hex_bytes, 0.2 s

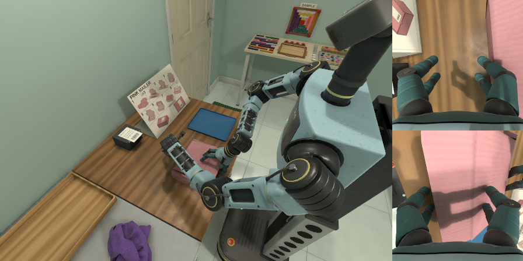R 85 802 529, -49 87 8, -77 -47 44, 99, tips 18 -58 131, 19 57 131, -19 58 131, -19 -56 131. L -116 803 630, -4 84 54, 78 36 -51, 69, tips 19 43 131, 19 -42 131, -19 -43 131, -19 43 131. Base. Camera 1636, 0 72 69, 100 0 0

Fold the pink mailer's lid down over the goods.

8017FE7FA8057FA7FC1CF8008008008008008008008008008008008008008008008008008005F7800800800800800800800800800800800800800800800
